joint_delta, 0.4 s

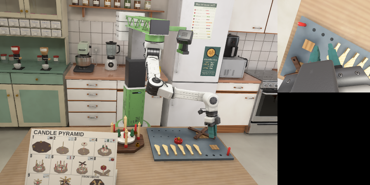R joints 24 71 -99 98 58 -75 52, 888 209 150, 23 11 -97, 43 -90 0, 25. Torso joints 529. Base. Camera 1811 -602 834, -88 30 -36, 30 95 6

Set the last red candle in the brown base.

R331503538309513521548500 B500500500
